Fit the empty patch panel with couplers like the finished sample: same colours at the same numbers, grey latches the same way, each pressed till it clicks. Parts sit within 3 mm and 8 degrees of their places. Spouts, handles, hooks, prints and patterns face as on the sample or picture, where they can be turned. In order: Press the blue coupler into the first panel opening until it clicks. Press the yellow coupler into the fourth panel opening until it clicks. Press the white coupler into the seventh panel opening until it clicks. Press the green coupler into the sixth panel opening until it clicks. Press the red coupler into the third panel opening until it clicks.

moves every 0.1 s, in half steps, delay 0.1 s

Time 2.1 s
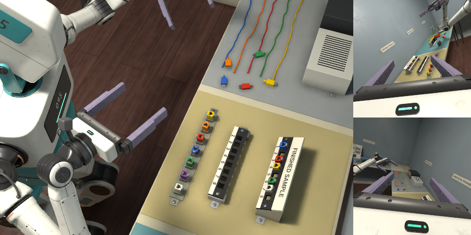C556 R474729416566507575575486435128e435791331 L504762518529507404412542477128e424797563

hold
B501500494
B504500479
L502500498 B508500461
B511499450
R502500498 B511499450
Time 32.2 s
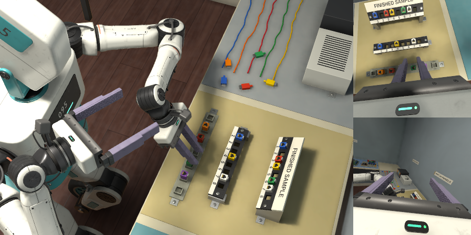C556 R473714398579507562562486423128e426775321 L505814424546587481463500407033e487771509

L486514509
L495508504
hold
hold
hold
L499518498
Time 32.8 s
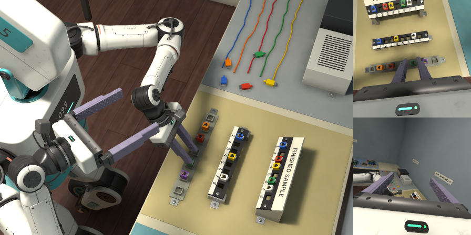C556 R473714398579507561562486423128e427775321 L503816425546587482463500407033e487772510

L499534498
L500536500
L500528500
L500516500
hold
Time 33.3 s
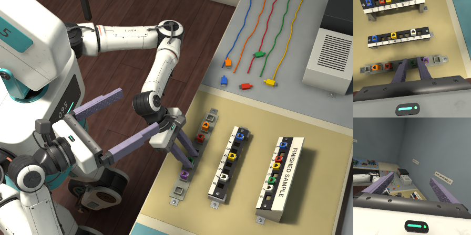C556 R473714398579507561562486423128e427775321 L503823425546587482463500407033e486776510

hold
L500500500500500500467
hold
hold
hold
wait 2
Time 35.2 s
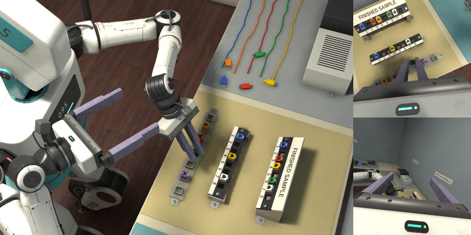C556 R473714398579507561562486423128e426775321 L508811423536587466432499427022e485771519

L525490492500538500500
L525492492499538498500
L524494490499538498500
L524496490500538500500
L526496490500540500500
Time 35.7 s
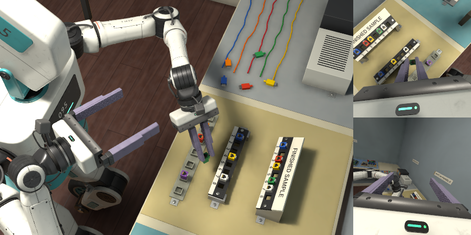C556 R473714398579507561562486423128e426775321 L515809420521587455410499456022e484771521

L526496490499540498500
L525498492499538498500
L525500492499538498500
L526502490500538500500
L526504490502538499500
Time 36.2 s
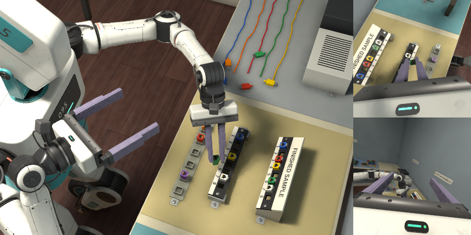C556 R473714398579507561562486423128e427775321 L522809418503587450400499492022e486771515

L527504491501538497500
L525508492499538498500
L521514493499538498500
L517518494499538498500
L510520497501530497500
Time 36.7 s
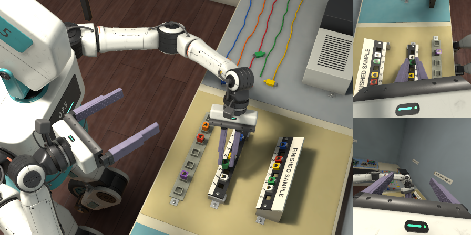C556 R473714398579507561562486423128e427775321 L528812415486587452404500528022e488771502

L502522499502518499500
L500516500500508500500
hold
hold
hold
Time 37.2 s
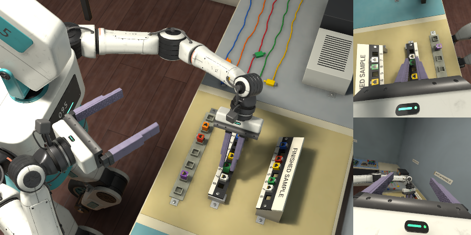C556 R473714398579507561562486423128e426775321 L529815415482587454407500536022e489771499

L500508500502502499500
L500516500
L501518497
L503514497
L501512497
hold
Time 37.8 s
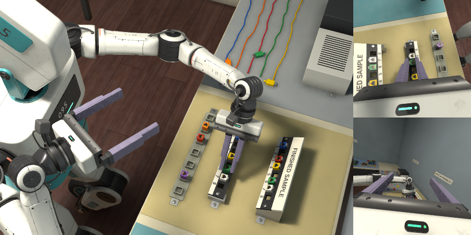C556 R473714398579507561562486423128e426775321 L529819415481587455407500537022e489773497

hold
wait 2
L502510499
L500522500
L500532500
L500532500
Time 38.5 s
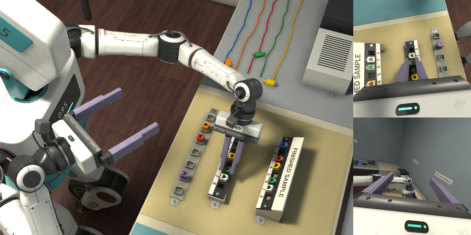C556 R473714398579507561562486423128e427775321 L529821415482587454407500537022e488774498

L500542500
L500554500
L500556500
L500554500
L500540500
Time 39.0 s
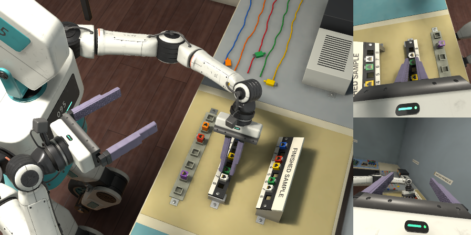C556 R472714398579507561562485423128e426775321 L529822415482586453407500537022e488774498

L500522500
L500508500
L502494499
L502492499
hold
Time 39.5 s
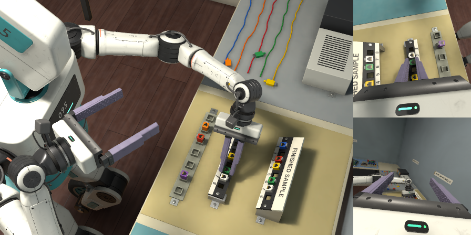C556 R473714398579507561562486423128e427775321 L529822415482587454407500537022e488774498

hold
hold
L502492499502500499511
hold
hold
hold
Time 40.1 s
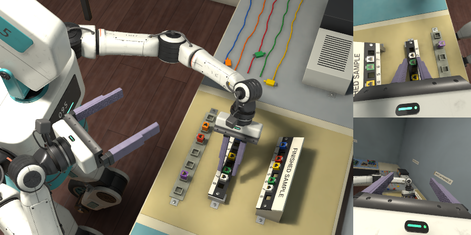C556 R473714398579507561562486423128e427775321 L529821415482587454407501537033e488774498

L498492501
L498480501
L495470510506500498500
L485470526511500496500
L473476547518500492500
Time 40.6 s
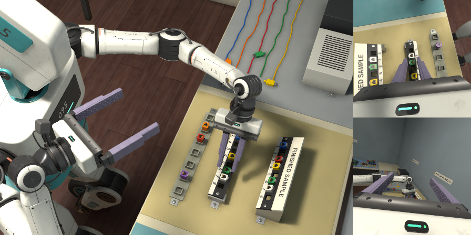C556 R473714398579507561562486423128e427775321 L528815417483589458407500537033e489770500

L459484568526500490500
L451490583530500490500
L449498588532500490500
L451506583532500490500
L458512570532500490500
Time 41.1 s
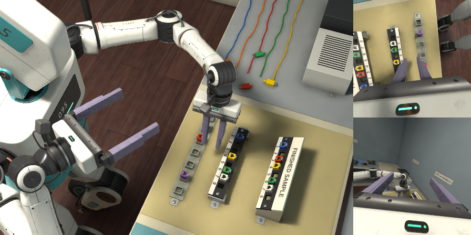C556 R473714398578507562562486423128e426775321 L515813438494598483407501537033e486766515

L469516554529502491500
L480518536521502493500
L487516519513500496500
hold
L498502501
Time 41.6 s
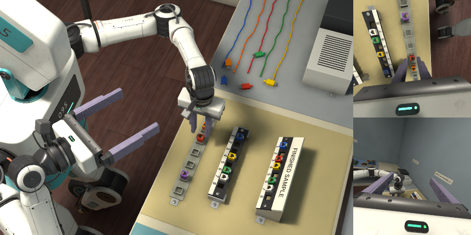C556 R473714398579507562562486423128e427775321 L510817447501600500407501537033e486765517

hold
hold
L500518500
L500536500
L500538500499500503500
L500528500
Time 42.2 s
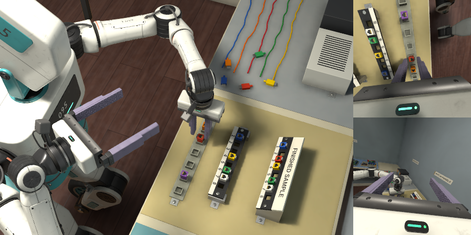C556 R473714398579507561562486423128e427775321 L510822447500600500407500537033e485767517

L500516500500500500500
hold
hold
L500500500500500500467
hold
hold
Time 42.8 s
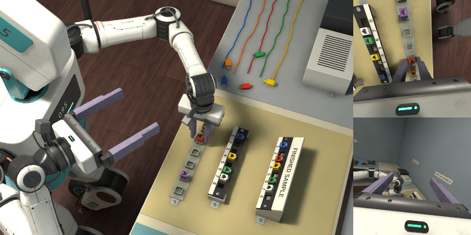C556 R473714398579507561562486423128e427775321 L510825447500600500407500537033e485768517

hold
hold
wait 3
L500492500
L500484500
L500474500
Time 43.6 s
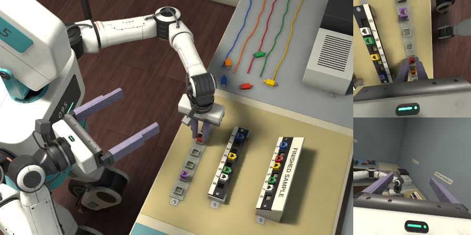C556 R473714398579507561562486423128e427775321 L510823447500600500407500537022e485768517

L500468500
L502464499
L502466499500496500500
L499478498500480500500
L497494499500458500500e501490497
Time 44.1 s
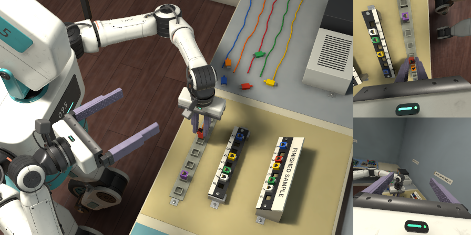C556 R473714398579507561562486423128e427775321 L510815447500600500406500534022e486764516

L500500500500436500500
L501500502500418500500
L500500500500406500500
L500500500502398499500
L500500500502394499500
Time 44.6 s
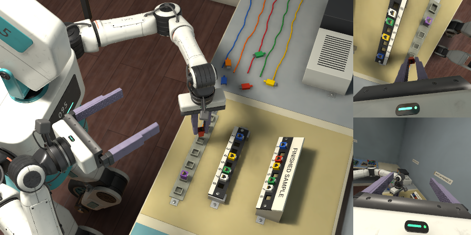C556 R473714398579507561562486423128e426775321 L510815447499600500407499463022e486763516

L500500500500392500500
L500500500500392500500
L500500500500394500500
L500500500502400499500
L500502500502410499500
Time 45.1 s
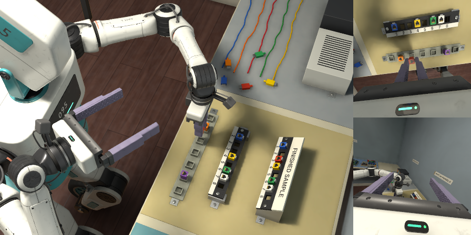C556 R473714398579507561562486423128e426775321 L510815447499600500482500402022e486764516

L500500500500428500500
L502500499500446500500
L509494495500464500500
L520490489500478500500
L529488486500478500500
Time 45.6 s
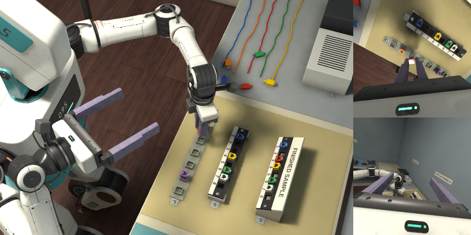C556 R473714398579507561562486423128e426775321 L511814446499600500535500406022e486763514

L535488485499472498500
L538490481499468498500
L538492481500466500500
L538496481502466499500
L540496481501468497500
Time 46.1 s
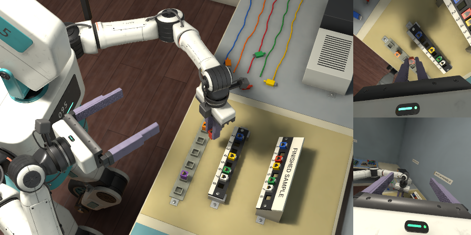C556 R473714398579507561562486423128e426775321 L521811442499600500560501420022e488761506

L540498481499468498500
L538500481499468498500
L538502481499468498500
L538504481499468498500
L533512485500468500500
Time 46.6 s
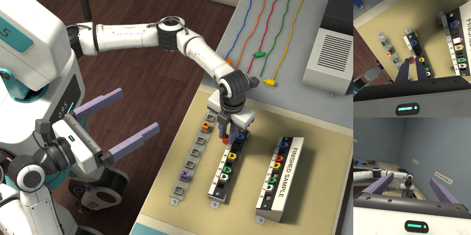C556 R473714398579507561562486423128e426775321 L532811437499600500582500442022e489760495

L526520490500468500500
L515524493499474498500
L505524496499484498500
L500514500
L500504500500498500500
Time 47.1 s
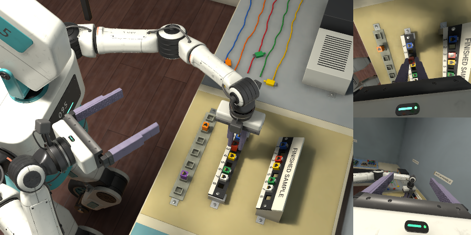C556 R473714398579507561562486423128e426775321 L536817434500600500593500462022e489762492

hold
hold
hold
L500508500
L500516500
L500518500
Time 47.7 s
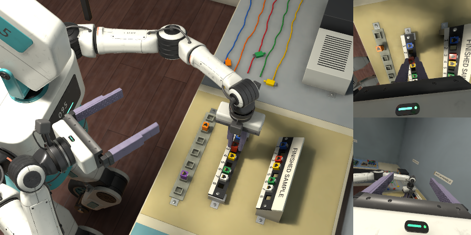C556 R473714398579507561562486423128e426775321 L536818434500600500593500463022e489763492

L501514497
L501514497
hold
hold
hold
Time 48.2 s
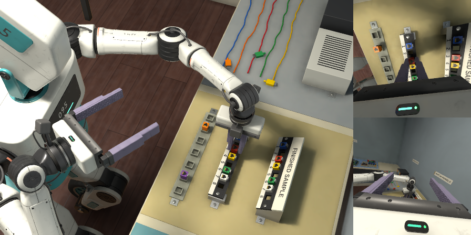C556 R473714398579507561562486423128e426775321 L537821434500600500593500463022e489763491

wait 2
L500510500
L500520500
L500530500
L500532500
L500544500
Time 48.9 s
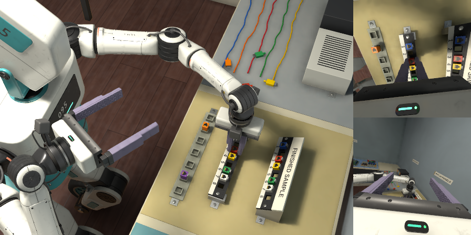C556 R472714398579507562562485423128e426775321 L537823434501600499593499463022e489765492

L500556500
L500556500
L500554500
L500540500
L500524500
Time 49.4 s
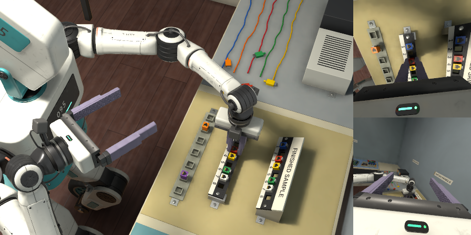C556 R472714398579507561562485423128e426775321 L537823434501600500593499463022e489765492

L500508500
L500496500
L500492500
hold
hold
L502492499501500502511
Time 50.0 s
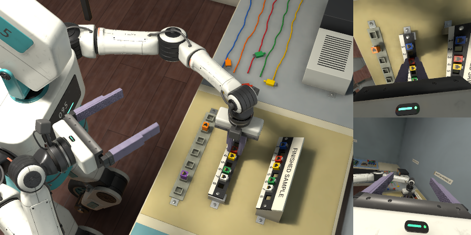C556 R473714398579507561562486423128e427775321 L537823434500600500593499463022e489765493

hold
hold
hold
hold
hold
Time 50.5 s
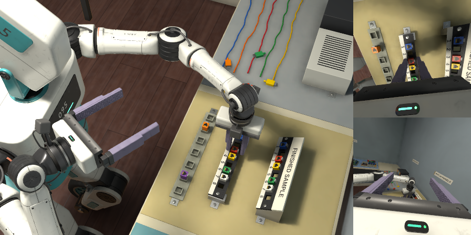C556 R473714398579507561562486423128e427775321 L537822434500600500593500463033e489764492

L498494501
L498478501
L499456504499500496500
L498436513497500490500
L495426529493500483500
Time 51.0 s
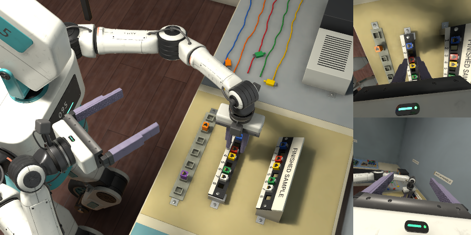C556 R473714398579507561562486423128e426775321 L537815435502600499593498463033e489760495

L493424551488500476500
L490432568488500475500
L488442580487500473500
L488456580487500473500e458498618
L487470571486500475500e451500608
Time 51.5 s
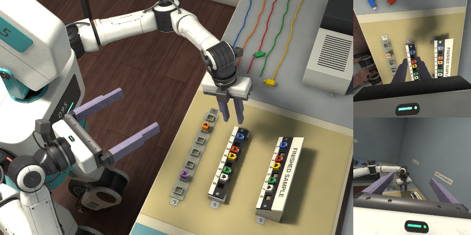C556 R473714398578507562562486423128e426775321 L534796451526596488589471465033e482757525

L489482556489500478500e454510586
L495488542493500483500e463512560
L497494524495500491500e476502535
L499498511e490500514
hold
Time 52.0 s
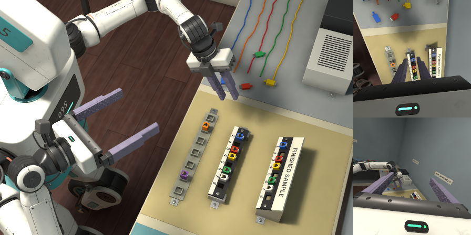C556 R473714398579507561562486423128e426775321 L532792463541589480583454468033e474759540

L500502500
hold
hold
hold
L500502500
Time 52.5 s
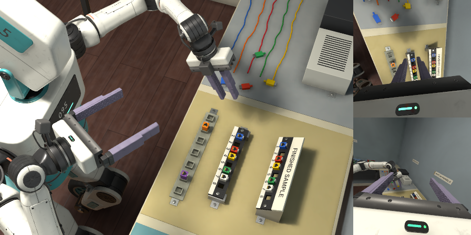C556 R473714398579507561562486423128e427775321 L532792463541589481583455468033e474759540

hold
hold
hold
hold
hold
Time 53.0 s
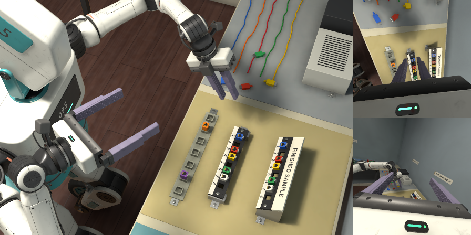C556 R473714398579507561562486423128e427775321 L532792463541589481583455468033e474759540

done
